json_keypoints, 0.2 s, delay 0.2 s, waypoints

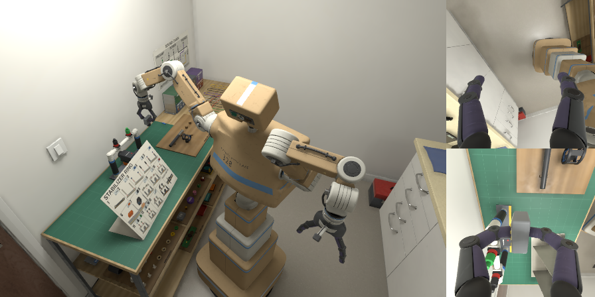R 107 -714 246, -1 0 -100, -38 92 1, 19, tips 0 -19 130, 0 17 130. L 223 453 385, 0 0 -100, 0 -100 0, 126, tips 0 75 146, 0 -74 147. Base. Camera 766 531 1164, -56 -52 -65, -69 72 1
{"right": {"points": [108.3, -714.7, 366.1, 114.7, -732.2, 246.0, 99.8, -696.4, 246.2], "thumb": [0.0, -18.8, 129.5], "index": [0.0, 16.7, 130.0]}, "left": {"points": [223.2, 453.1, 504.8, 223.0, 380.1, 384.8, 223.0, 526.2, 384.9], "thumb": [0.0, 74.5, 146.0], "index": [0.0, -74.1, 146.5]}, "base": [0.0, 0.0, 0.000]}

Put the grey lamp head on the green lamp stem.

{"right": {"points": [206.8, -734.1, 415.8, 212.4, -745.2, 295.8, 202.4, -722.8, 295.8], "thumb": [0.0, -8.2, 124.3], "index": [0.0, -0.4, 120.6]}, "left": {"points": [223.0, 453.3, 504.7, 223.0, 380.2, 384.8, 223.0, 526.3, 384.7]}, "base": [0.2, -0.2, 0.000]}
